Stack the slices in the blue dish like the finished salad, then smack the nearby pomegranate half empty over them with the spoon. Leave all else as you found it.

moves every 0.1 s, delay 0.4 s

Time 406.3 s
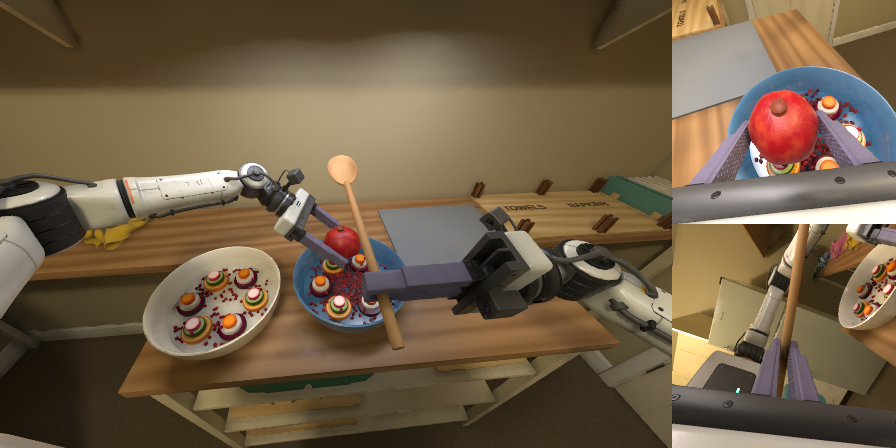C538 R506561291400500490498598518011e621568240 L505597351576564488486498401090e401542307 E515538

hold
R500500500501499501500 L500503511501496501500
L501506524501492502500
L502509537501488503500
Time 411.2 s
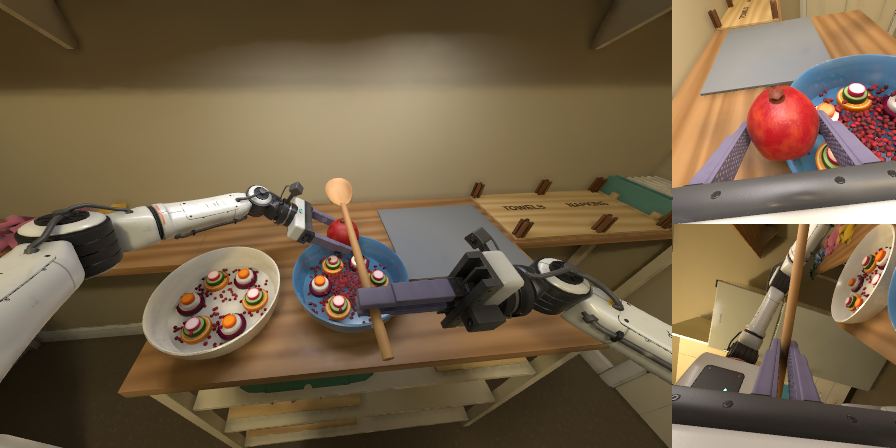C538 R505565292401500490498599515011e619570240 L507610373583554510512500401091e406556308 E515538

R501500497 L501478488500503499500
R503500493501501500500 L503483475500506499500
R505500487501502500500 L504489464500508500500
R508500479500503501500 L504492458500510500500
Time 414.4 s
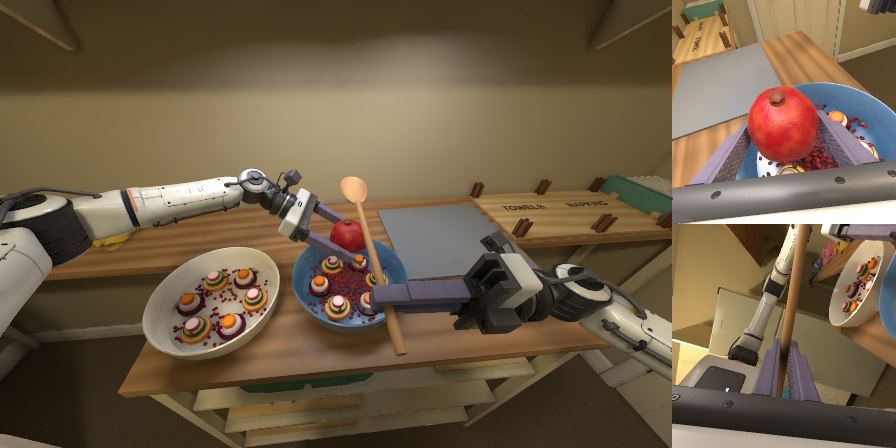C538 R510566293400499495498599515011e621570236 L509596352584554490486502401090e400548307 E515538

R502516501488500497500e503496498 L501454501501500507500
R508593510466501496500e495521492 L504395501
R509519501493500502500e501506493 L505479499
R506424491525500503500 L507577498
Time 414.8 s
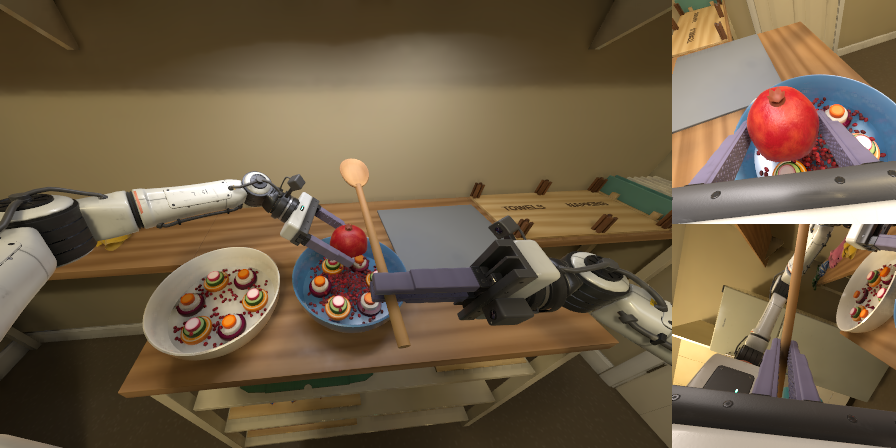C538 R509554291400498495497597523011e622569236 L509602352580559490486502401090e401548307 E515538

R502487499502501497500e507479501 L504518499e502509501
R503579506472500494500e495516495 L504422499e500463498
R510515498495500500500e499510493 L506481498e503488502
R509423489525500503500e509481495 L508578497e507535505
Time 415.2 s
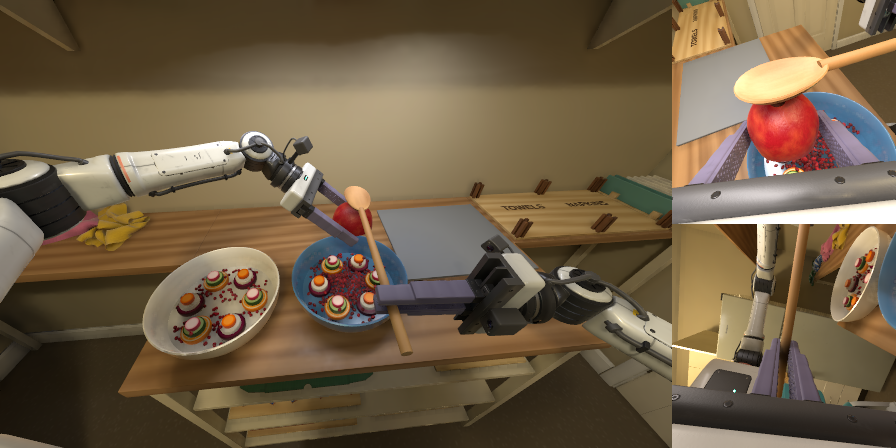C538 R512560292400497495496599513012e621570235 L511590352577563490485502401090e402537309 E515538

R502487498502500498500e505491496 L504520498499500498500
R500579505472500495500e494518497 L502423498
R509514496494500500500e501503494 L505482496
R512417488528500504500e511476494 L508587496
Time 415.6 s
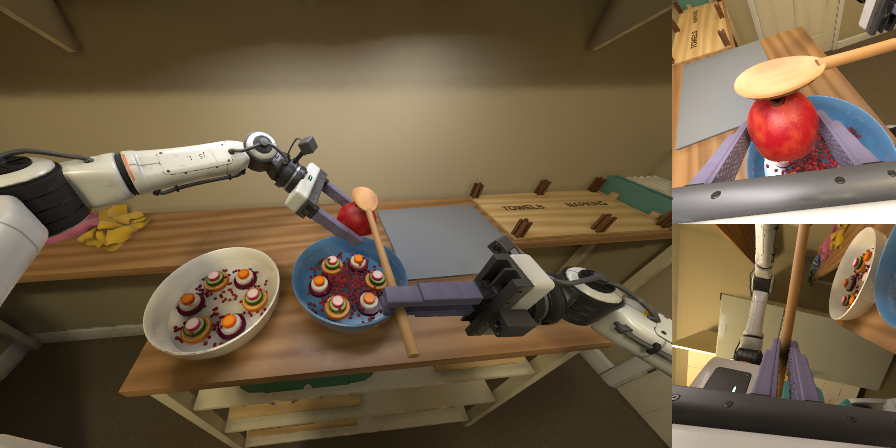C538 R514560292400497495497599513012e622569234 L513590352577563490485502401090e404537309 E515538

R502457495519500501500e506487497 L501572499
R495539503496500498500e495513500 L498502499
R498548502491500499500e494516500 L500479499
R499518500e498505500
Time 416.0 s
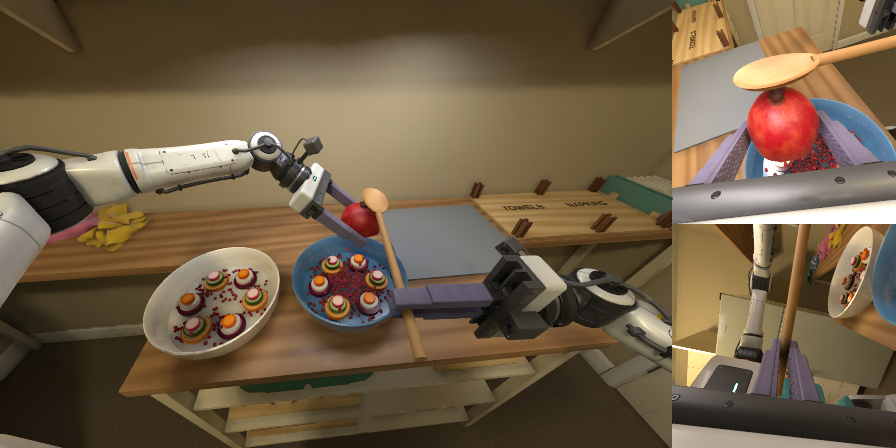C538 R517560291400498495497599513012e623568232 L515590351577564490486502401090e405536310 E515538

R498502501500500499500e500499501
Re500500500 L500501500
hold
hold
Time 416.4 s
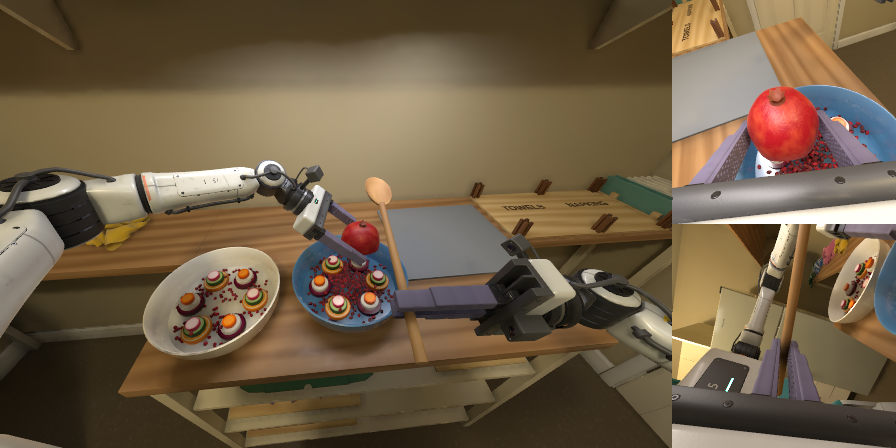C538 R516566291400498495498599515011e624568231 L516596351577563491486503401090e405543310 E515538

R497458495509495500500 L500519500500500497500
R495435491512491500500 L500523500499500495500
R498515499487493497500e496499512 L501454500499500496500
R505592507466498496500e492522499 L503395498
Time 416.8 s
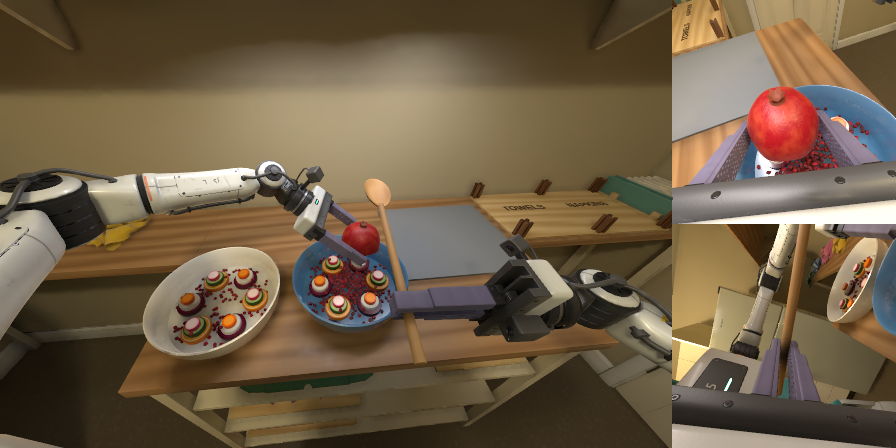C538 R516566291400499495498599515011e624568230 L516596350578562490486502401090e406543310 E515538

R512519497493500501500e501505492 L506478495
R511420488527501502500e513474492 L506585495
R501458494518501499500e508484496 L500570498
R495540502496500498500e496512499 L499502499
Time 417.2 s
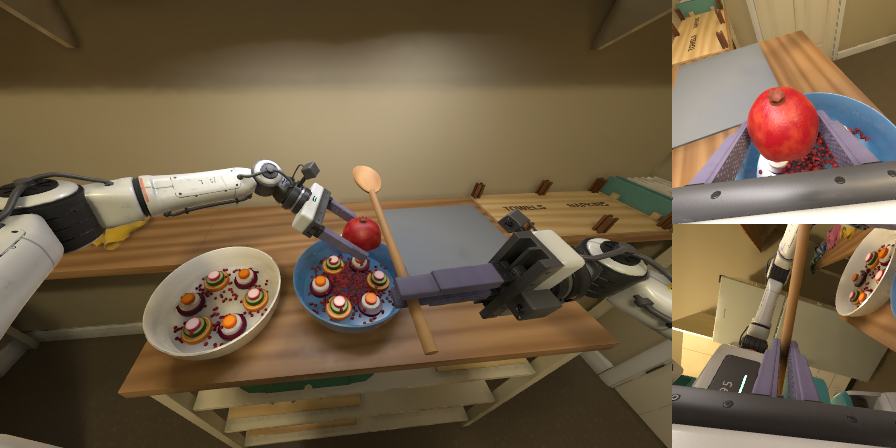C538 R516564290401501486500600506011e624565236 L517585350581557490487502401090e406544309 E515538

R498549503491500499500e494516500 L501479499
R499519501496500500500e497506501
L498501500
hold
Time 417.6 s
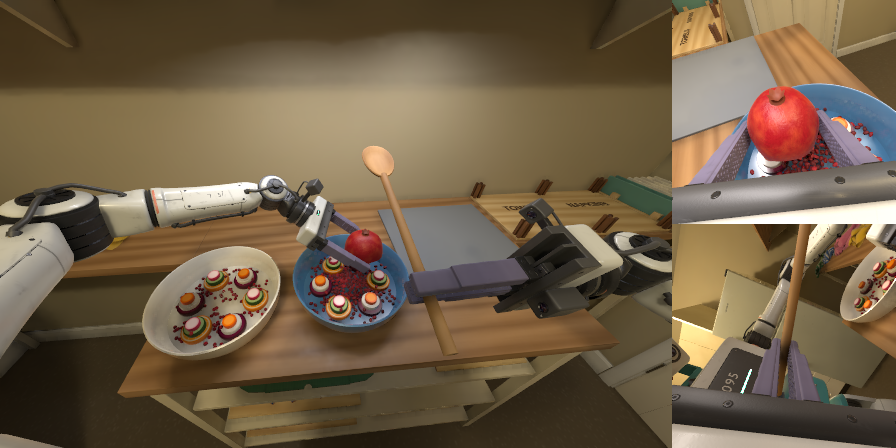C538 R518557288401501487498598522011e626563233 L518599349581557490486502401090e407548309 E515538

R501499499
R501499499501500500500
R499477498505500501500 L500510500500500498500
R497437494513499502500 L501528500500500496500
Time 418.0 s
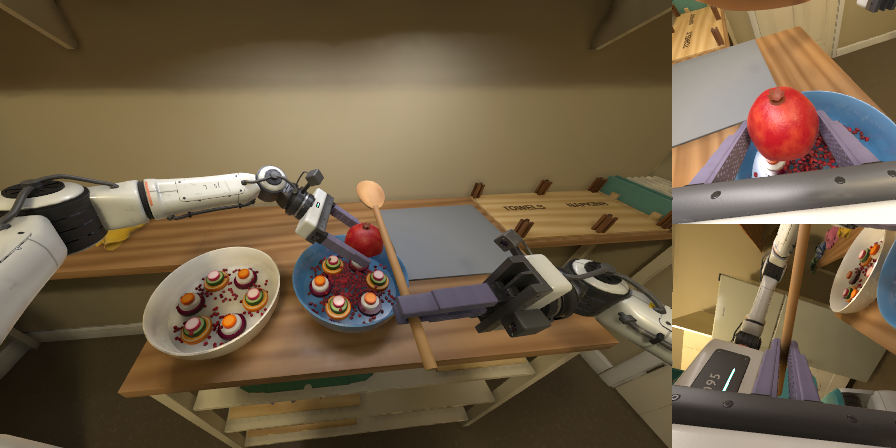C538 R518566289401500487498599515011e623568233 L518596349580558490486502401090e406545309 E515538

R499469496501499499500 L501494500500500495500
R507567506472500496500 L502413499
R512576504473500499500 L503417496
R508470491511500503500e506489494 L505531494e503510501
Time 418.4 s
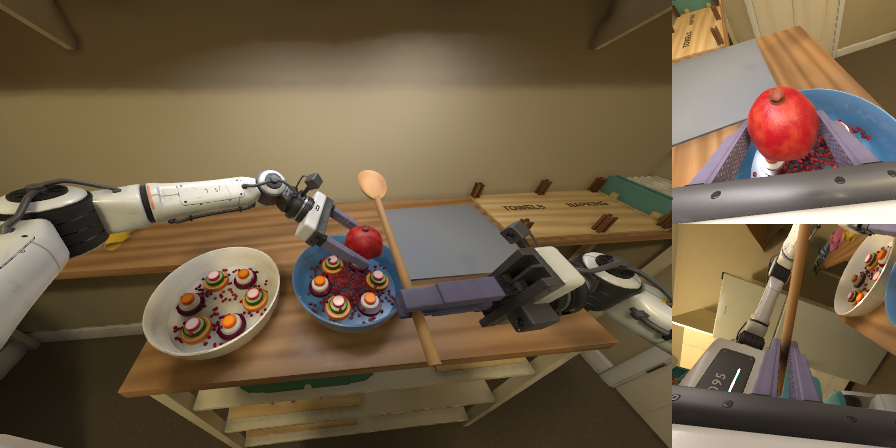C538 R517558288401500487497598521011e624567234 L518599349581557490486502401090e405546309 E515538

R501431489521501500500 L504573496e505534501
R497522497490499496500 L501482496e497492499
R502579503471500495500 L502420496e494459498
R510494493501500501500 L503506494
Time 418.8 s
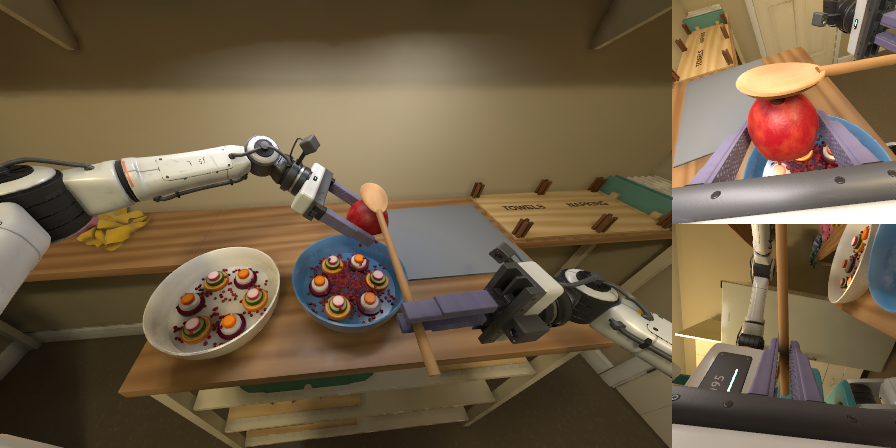C538 R520568288401497486496600506013e622570233 L519581348583556491486504401090e403539309 E515538

R512417489528500503500 L503591495
R501469495515500500500 L499562497500500498506
R493545502494500498500 L499496498
R496547502491500500500 L500480499
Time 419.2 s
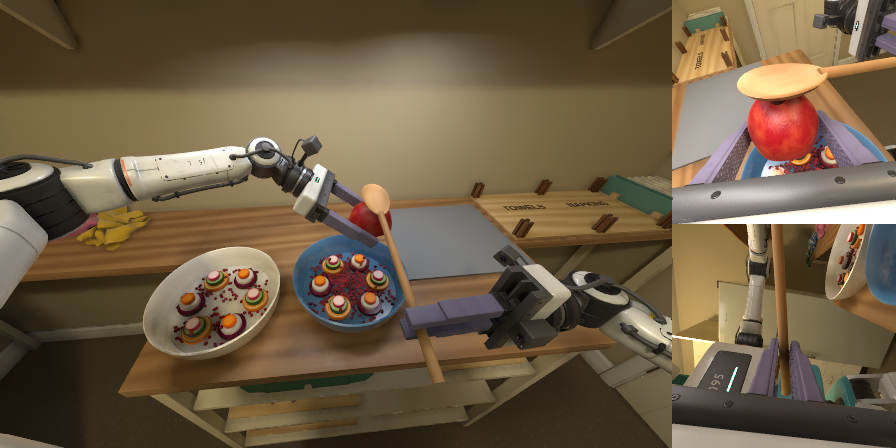C538 R521570287401499486499600502016e624568232 L520578347583555491486504401090e403538309 E515538

R498517501 L500494499
hold
hold
hold
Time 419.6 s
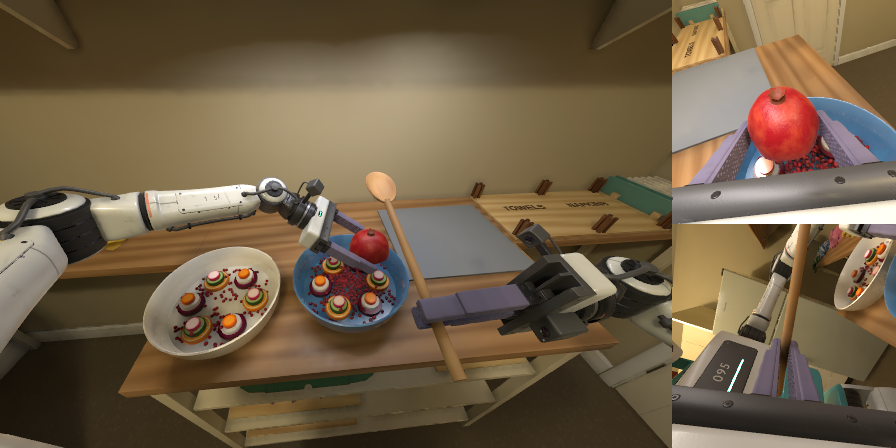C538 R521564285401500486498599517011e625565229 L521596345584554491486504401090e404549308 E515538

hold
hold
R496458495509500501500e505484502 L500519500498500497500
R493434491512501502500 L501523500497500494500
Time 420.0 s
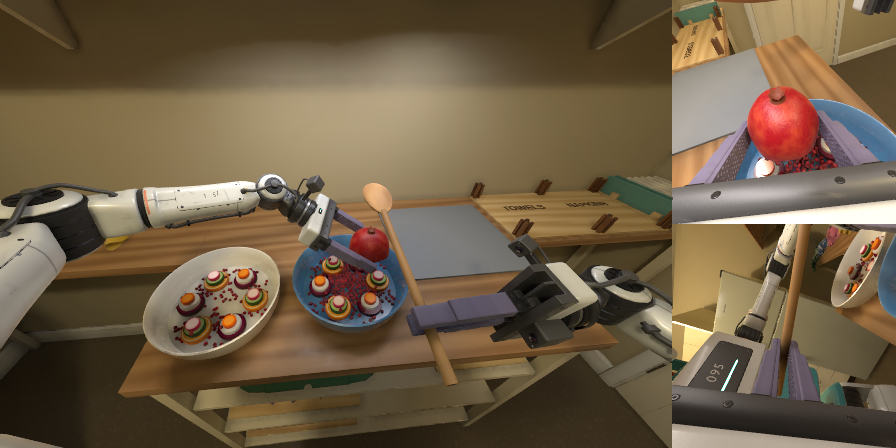C538 R521566285401500486498599516011e625567229 L521596345583554490486504401090e404547308 E515538

R498512499488501498500 L501457498e493485498
R507594508464500496500 L501393497e489447500
R509533498488500500500 L502464494e495479499
R504425486525501502500 L503577494500501499500e506538500
R497456490513501499500 L500549495
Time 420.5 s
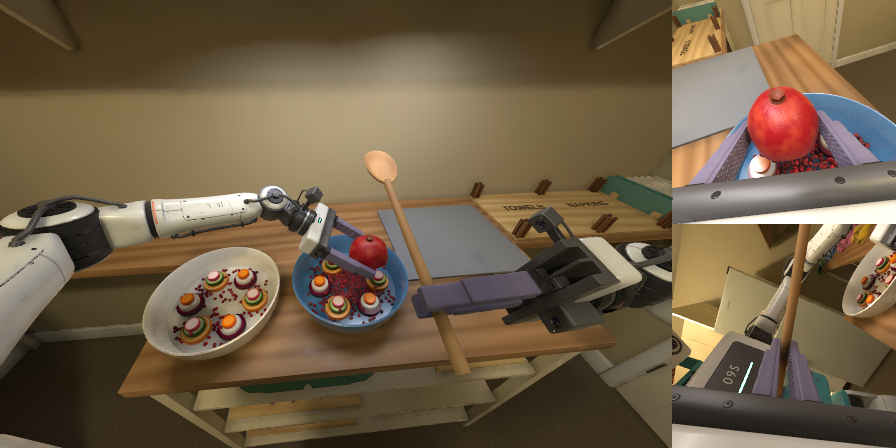C538 R520551283401501487497597526011e627562230 L521602345586550489486502401090e405553308 E515538

R496566502476500495500 L499436495
R503564500477500497500 L501433494
R509457489514500502500 L502543493e502515500
R507417489528500502500 L500595496
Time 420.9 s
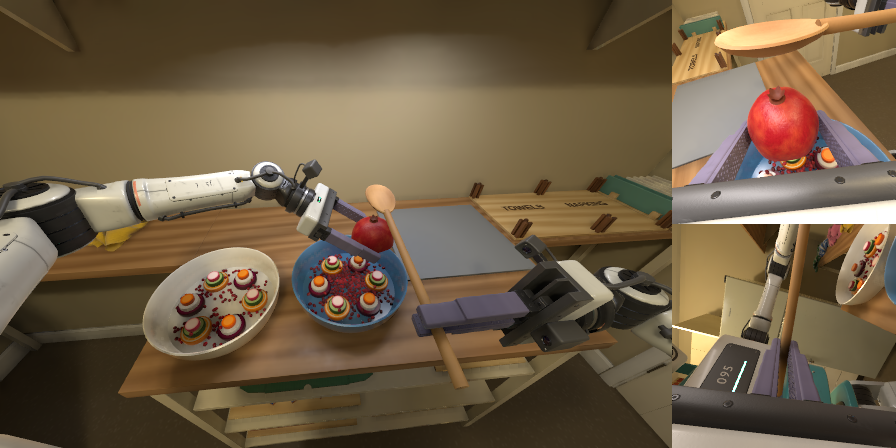C538 R522555283401499487496598519011e627563227 L522594343586550488486502401090e403549308 E515538

R497489496510499500500e502494499 L498544497
R494550503493500499500 L499488499
R497541502492500500500 L500482500
R498512500
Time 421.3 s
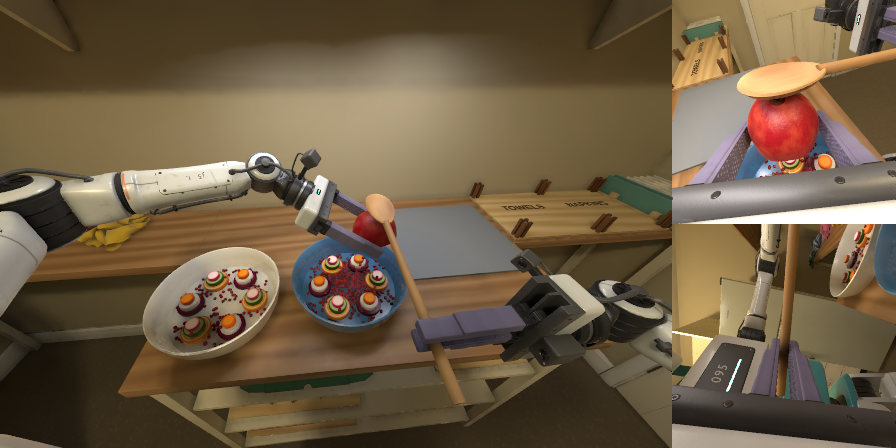C538 R523561282401499488497599512012e627564225 L522588341586551489486502401090e402545308 E515538

hold
R500499500501500499500
hold
R500500500
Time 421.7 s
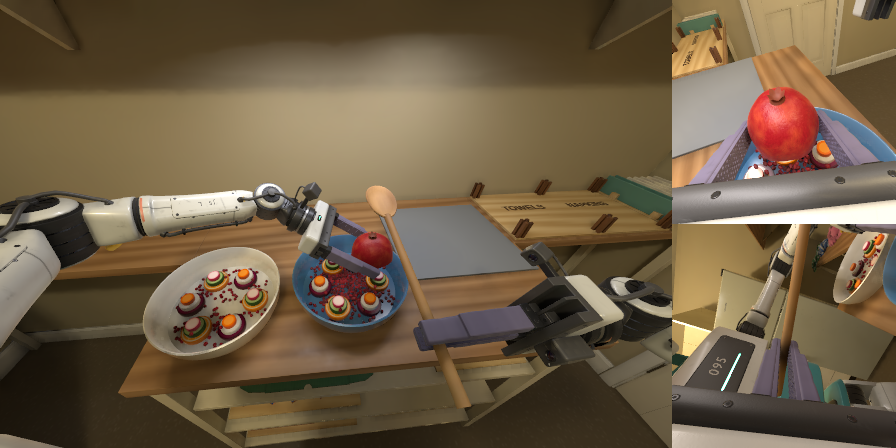C538 R522566281401499487497599515011e627565225 L522595340586550489486502401090e402549307 E515538

hold
hold
R495458494509500502500 L500519500500500502500
R492433489512500502500 L500525499501500503500
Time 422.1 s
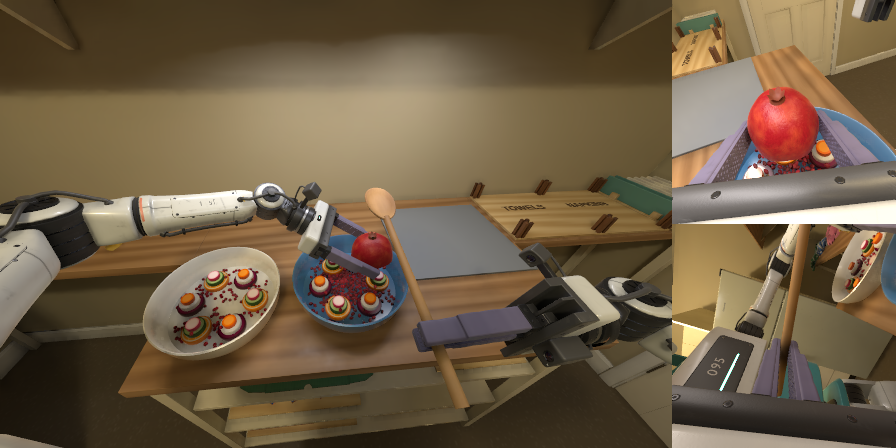C538 R522566281401500487498599516011e627565225 L522596340586549489486502401090e402549307 E515538

R500509497489501498500 L499460498
R510594508465501497500 L499392496e491444498
R509542499485500500500e499508494 L500456495
R499428486524500502500e509474494 L502572494
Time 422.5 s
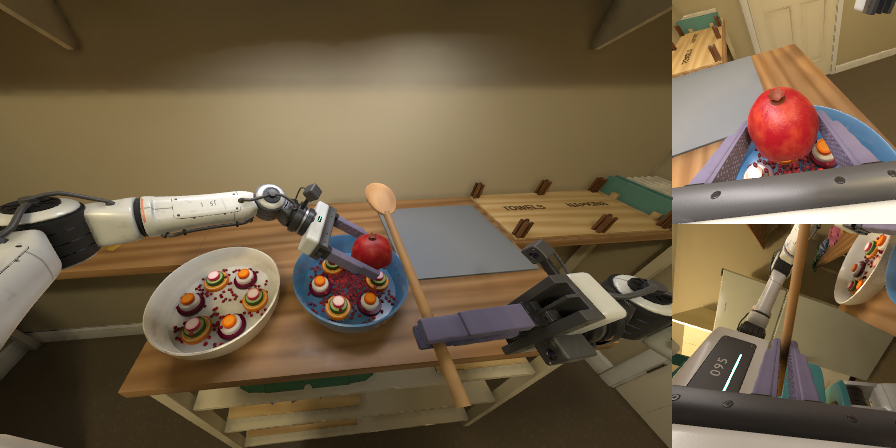C538 R521558280401499487497598521011e627563225 L522599340586551489486502401090e403550307 E515538

R493444489518500499500 L498559495
R496552500481500495500 L497451495
R503578502472500497500 L499420495
R505483491505500502500 L500517493
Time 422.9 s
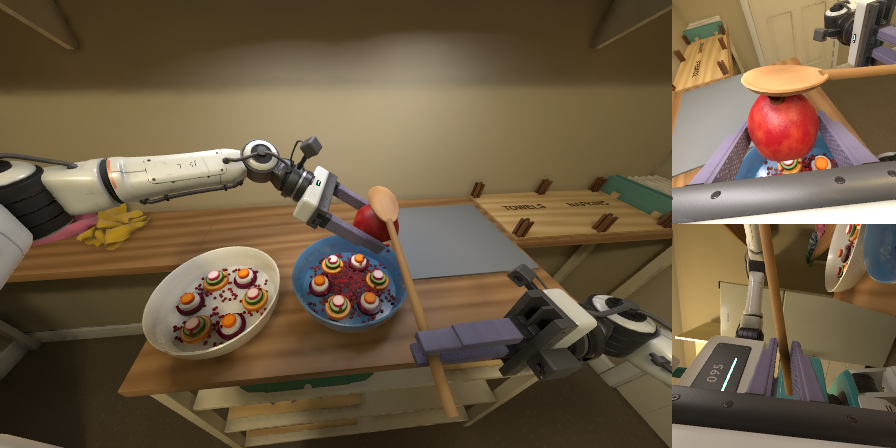C538 R522569279401497487497600503015e626566223 L521580339584554490486503401090e400538307 E515538

R502414487528500502500 L499586496
R494484494504500498500e503490498 L496519495e497509498
R490584503470500496500e492522507 L497415495e492455496
R499547498483500499500e496513501 L499449495
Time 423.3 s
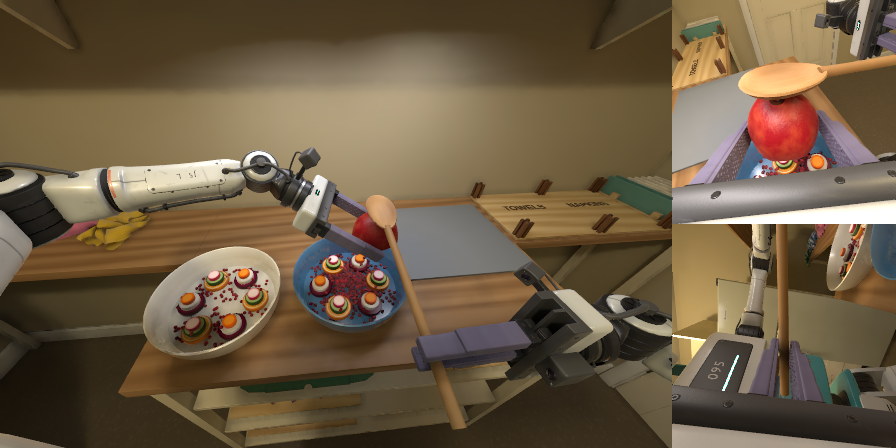C538 R521572278401499487499600500017e627566222 L521578337584553490486503401090e399538306 E515538

R509438490520500503500e508478489 L499562495
R507420491529500502500 L497593496
R496500496508499499500 L497534497
R492552502492500499500 L500485499
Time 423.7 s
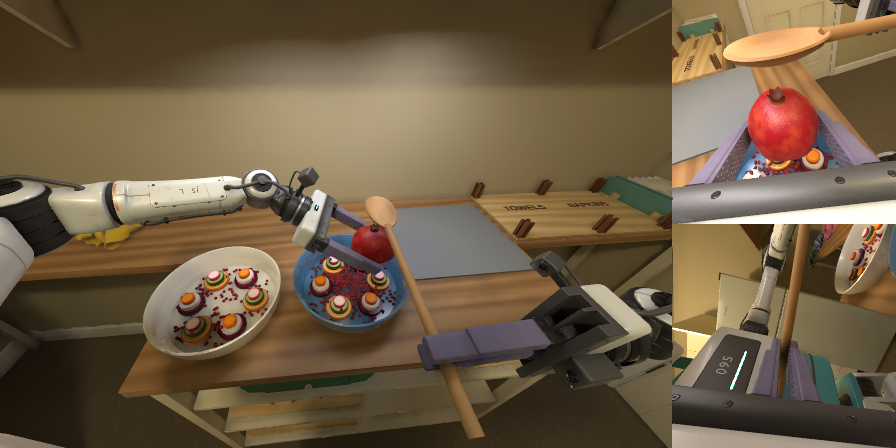C538 R520570276401500488500600501016e628564221 L521579335585551490486502401090e398539305 E515538

R495537502493500500500 L500483500
R498510501498500500500
hold
hold
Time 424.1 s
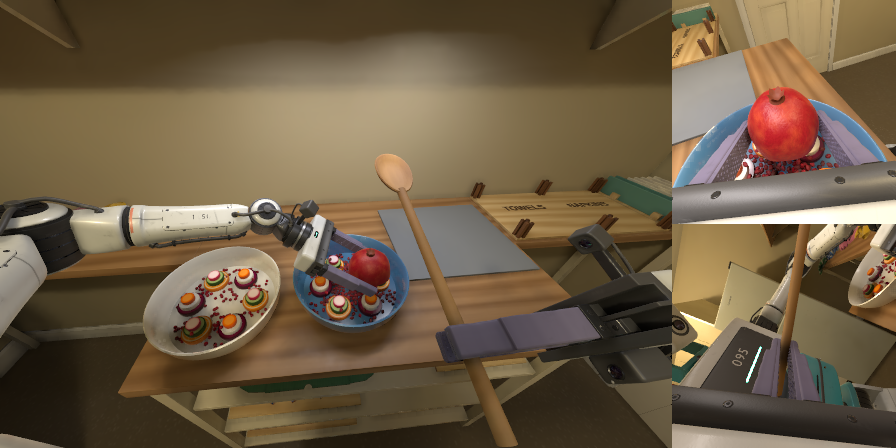C538 R522556273401501487498597523011e630559218 L521600333586550489486502401090e399550305 E515538

R494457496508500501500 L501519500500500498500
R488432492512500501500 L501525499501500496500
R495503498491500498500 L498466498
R508591508466500497500e494522498 L497396498e489448497
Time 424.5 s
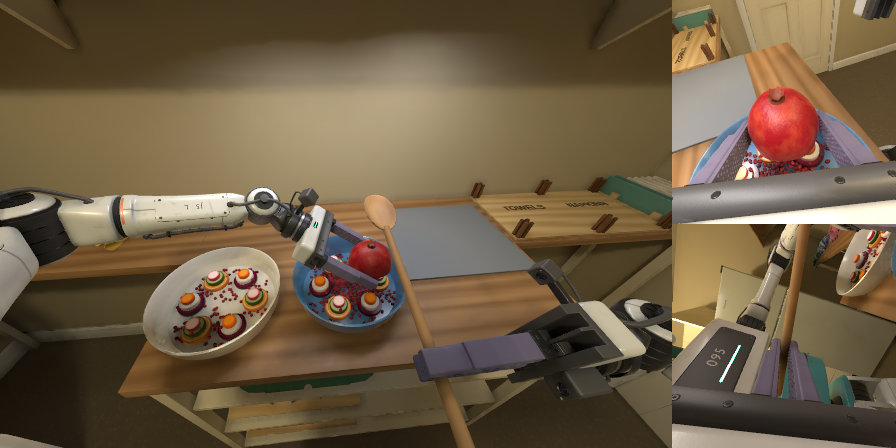C538 R520566273401500487498599516011e629563219 L520596334585552489486502401090e398547305 E515538

R509559502479500500500 L498438496
R498452491516501501500 L499547495
R490419489526501500500 L496584495
R492505495497500497500 L495497496e494499496
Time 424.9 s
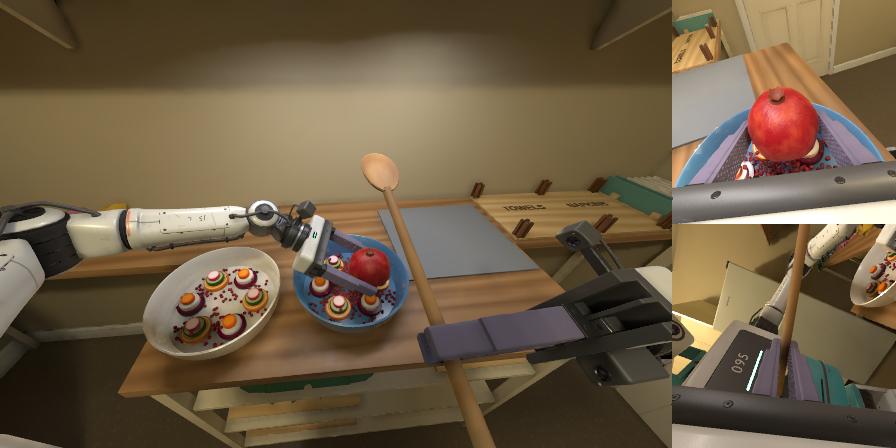C538 R518556272401502488500598518011e630560220 L520594333587548490486504401090e397549304 E515538

R499590505468500496500 L497408497e491453496
R503541499485500499500 L498458496e495475498
R502437491520500502500 L498564497e502530500
R497423491524501501500 L495579497e502541499
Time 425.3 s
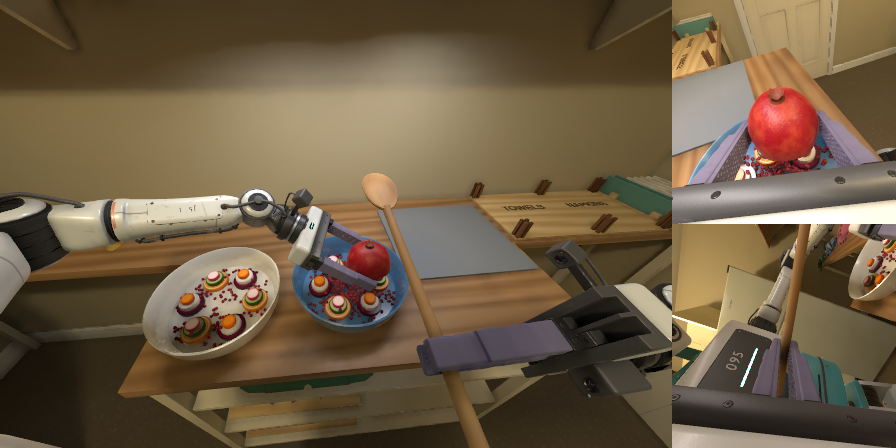C538 R518553271401500487497598522011e630560219 L519597332587548489486504401090e396550303 E515538

R491517497493500498500 L494484497e494493496
R490590504468500496500 L496408496e489455494
R498530499489499500500 L497469496e495481498
R508428493523500503500e509473492 L497571498e503533500
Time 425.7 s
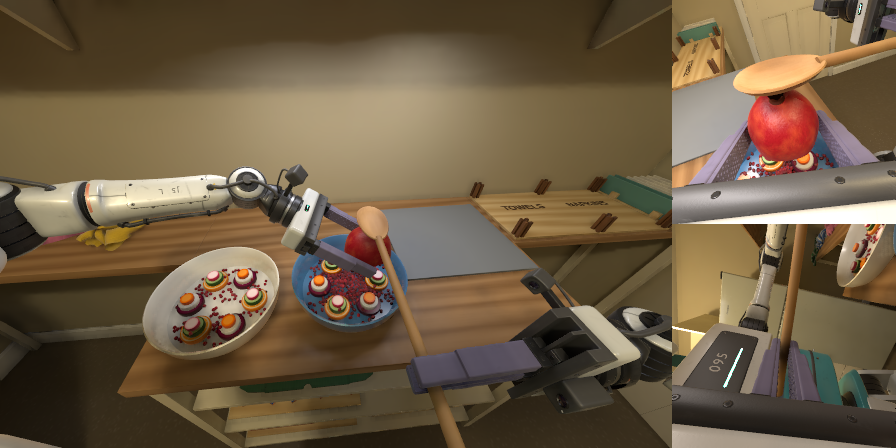C538 R518559271401499488497599514012e629561219 L517589331586549490486504401090e394545303 E515538

R506423493527501501500 L496591498e504546500
R495505497506500499500 L497530497
R491553502491500500500 L499484498
R494537501492500500500 L500484500
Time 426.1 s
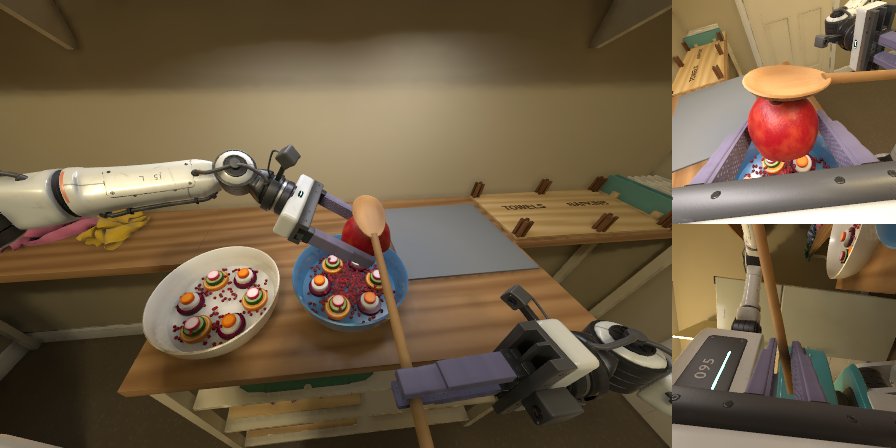C538 R515569270401498487498600502015e627565220 L515578330586551490486504401090e391538301 E515538

R498510501
L499500500
hold
R499481498505500501500 L500508500
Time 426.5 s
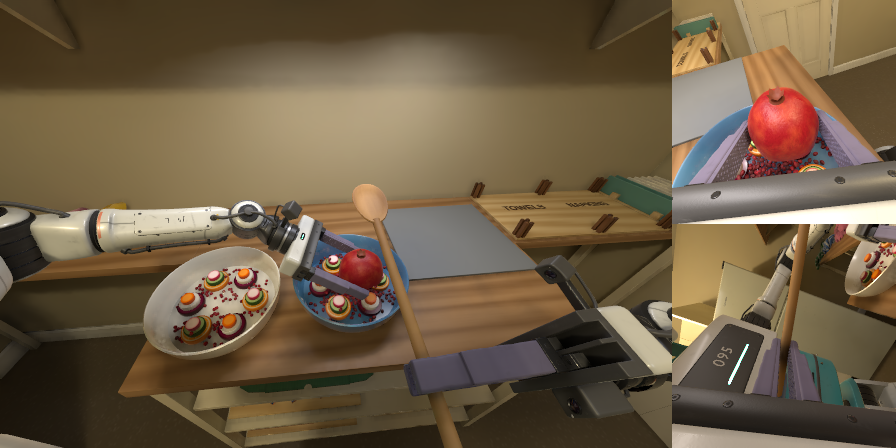C538 R515563269401500487498598518011e629563219 L515596329587549490486504401090e391548301 E515538

R495441494513501502500 L500526500500500498500
R494456494505501501500 L500506500501500497500
R499540503480501498500e498507498 L497438499
R505597509465501498500e492526499 L496395499
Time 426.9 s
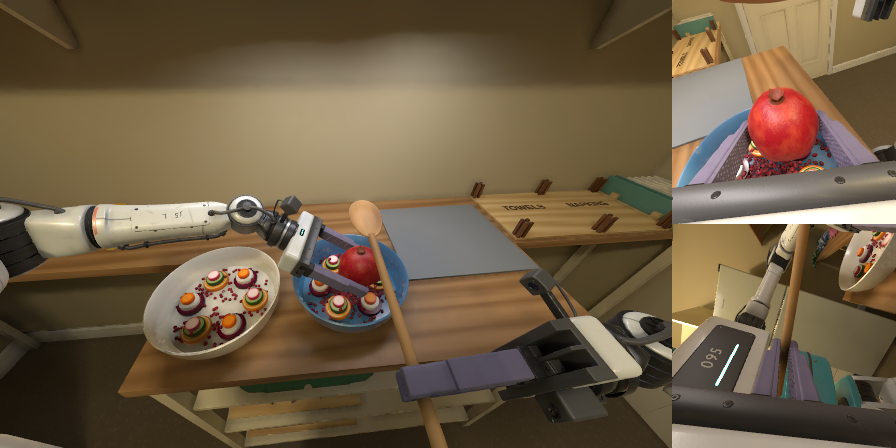C538 R514566269401500487498599515011e628564219 L515595329587549490486504401090e392547301 E515538

R501530500490500500500 L497471497
R494429492522500500500 L497572499e504531501
R491430492520501498500 L494573499e502533499
R494526499489500496500 L494476499e493490495
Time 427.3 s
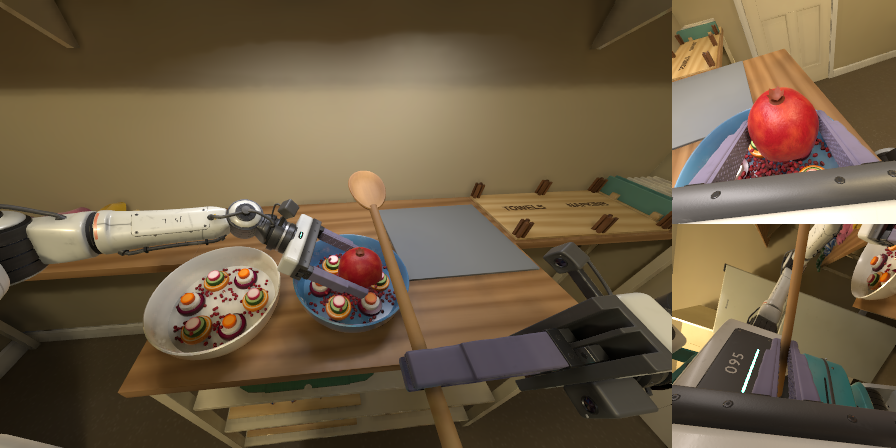C538 R513560269401501489499599512011e630561219 L515589329588546490487505401090e390546299 E515538

R499592506467500496500 L496407498e492458495
R500529500490500500500 L496472498
R499428494523500502500 L497572500
R495429495521500500500 L495573499
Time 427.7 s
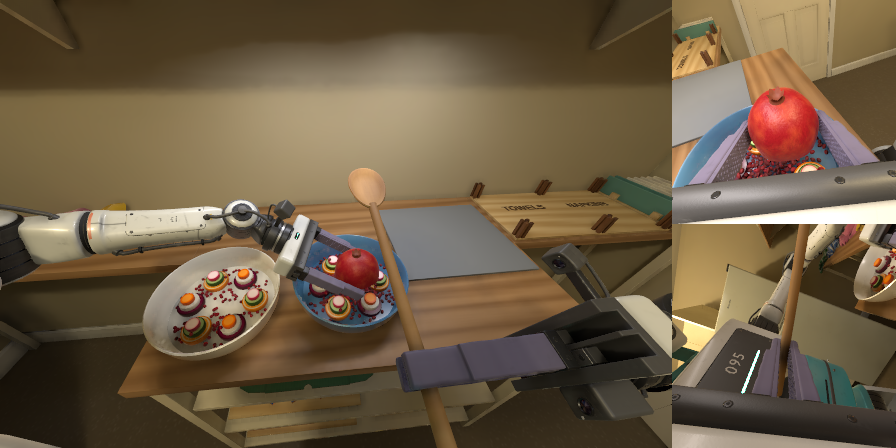C538 R512552267401501489498598521011e630559219 L513597328589545490486505401090e390550298 E515538

R492525500490500498500 L494477499e493488495
R492591506468500497500 L495408499e491458495
R498528500490500500500 L496472498e497486498
R504428496523501502500 L497573501e503530501
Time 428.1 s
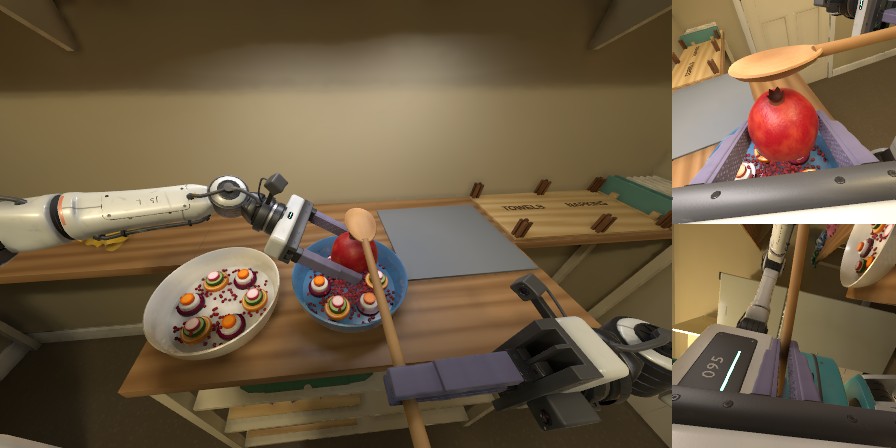C538 R511558268401499489498599515012e629562220 L511591329588547490486505401090e388547298 E515538

R502423496527500501500 L496591501e506539502
R495504498506499500500 L497530499e502512500
R494553502491500500500 L499484499e498492499
R497537500 L500484499
